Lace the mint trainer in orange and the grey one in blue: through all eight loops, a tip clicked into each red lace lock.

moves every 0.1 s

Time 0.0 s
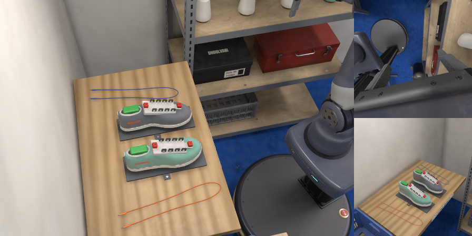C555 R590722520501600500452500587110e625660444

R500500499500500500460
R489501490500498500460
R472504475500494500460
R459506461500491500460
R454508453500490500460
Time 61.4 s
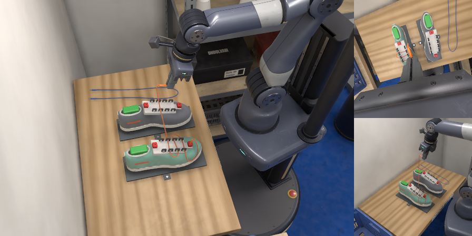C555 R494729435472596494486502599002e592660458

R502534490490531498500
R502540490490533498500
R502541490490534498500
R500541489489535498500
R499539490489535498500
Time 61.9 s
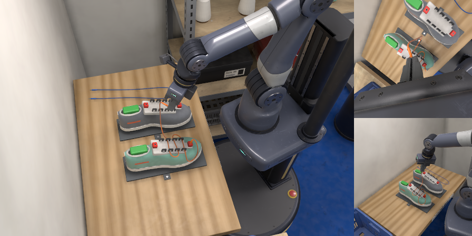C555 R495750429472596494547519586002e585659458

R498539491489535497500
R497538491490534498500
R496538490490534498500
R495536487489534498500
R493533482490533498500
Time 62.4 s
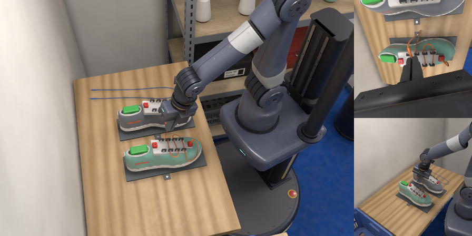C555 R493769424472596494586528542002e569658452

R494527481493523498500
R497519483496511499500
R500510490
R500504496
hold
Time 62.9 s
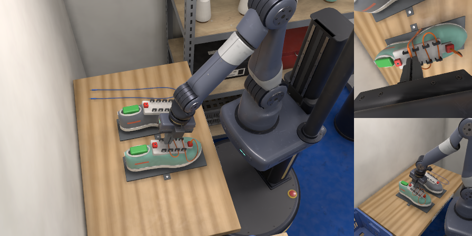C555 R492778417472596494593529521002e559660447

hold
hold
hold
R500502500
R499505499
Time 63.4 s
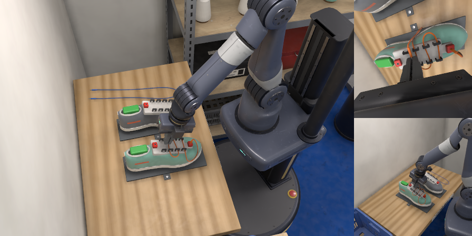C555 R491779417472596494593529521002e559660446

R498507499
R498507500
R498507501
R498506501
R499504500
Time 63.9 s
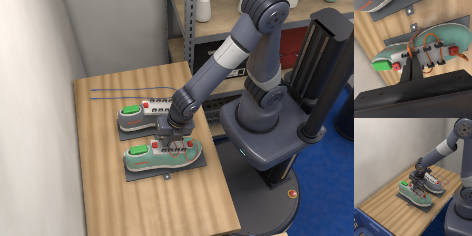C555 R490782417472596494593529521002e555660445

R500501500501500501510
hold
R500500500500500500500
hold
R501499501
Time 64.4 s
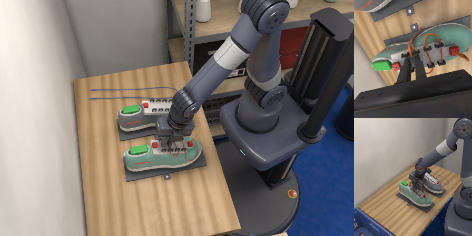C555 R490782417472596494593529522012e554661444

R502493501
R503487503
R502487510
R499492518
R495499523
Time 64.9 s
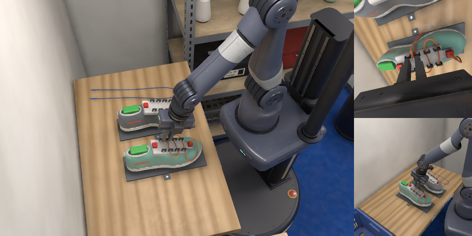C555 R491778422472596494593529522012e560659448

R492506523
R493512513
R495514503
R497509499
R499503499
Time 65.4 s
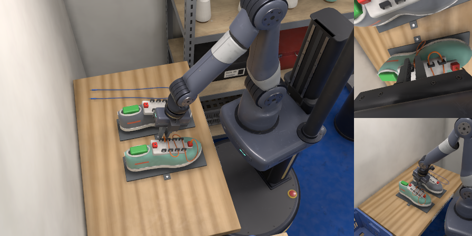C555 R488783426472596494593529522012e554660447

hold
hold
R500500500
R500500500500500500488
hold
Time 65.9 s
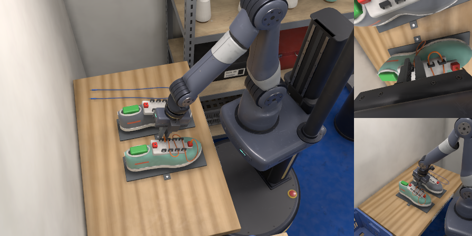C555 R488783426472596495593529522007e554660447

hold
hold
hold
R499499506
R497498515
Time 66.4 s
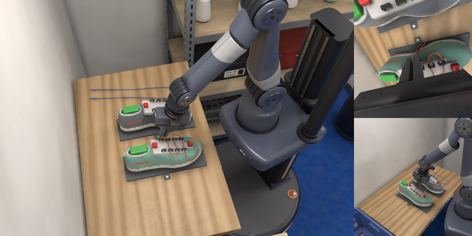C555 R488783428472596494593529522004e554660447

R496498520
R495498518
R493498510500500500500
R491497500
R495498491
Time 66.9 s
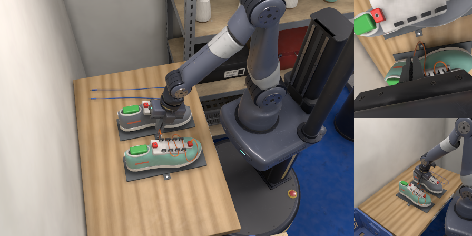C555 R484781433472596494593529522004e554660449

R501500484
R505500481
R505500481
R503500487
R501500494500500500510
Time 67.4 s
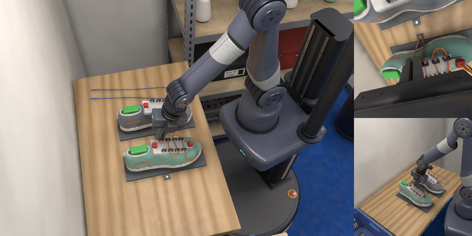C555 R486782424472596494593529522004e553661446

R501500499499500500508
hold
hold
hold
R501493502
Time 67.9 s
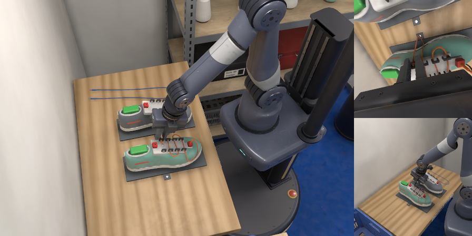C555 R486782424472596494593529521012e553661446

R504485504
R506483499
R507488490
R505497482
R503505479
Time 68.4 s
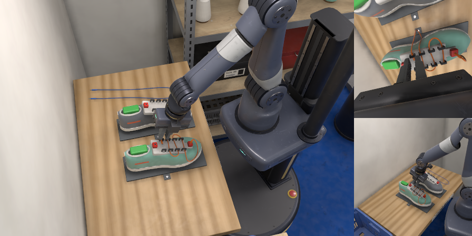C555 R488776419472596494593529522012e559659448

R499512486
R495517498
R495514504
hold
hold
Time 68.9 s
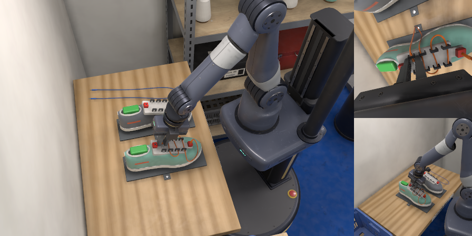C555 R487782417472596494593529522012e553661444

hold
R501500501500500500488
hold
hold
R500500501
hold
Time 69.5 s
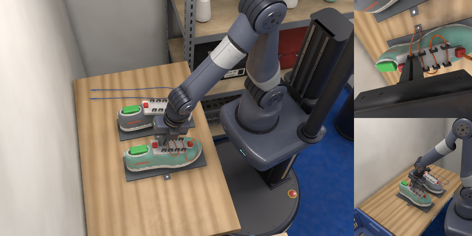C555 R487782418472596494593529522004e553661444

R501500495
R503500488
R503500487
R501500494500500500510
R500500499500500500508
